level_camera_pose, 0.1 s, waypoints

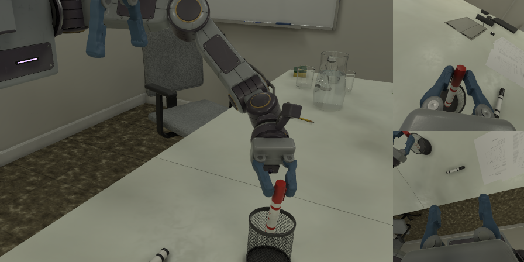R -102 92 522, 0 100 0, -50 0 -86, 72. L 138 328 552, 2 40 -92, -100 0 -2, 19. Camera 503, 0 39 92, 100 -1 0
R474523381500600500450500414072 L535582388502540408400500498019

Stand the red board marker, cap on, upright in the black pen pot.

L535593388502542409400500498000
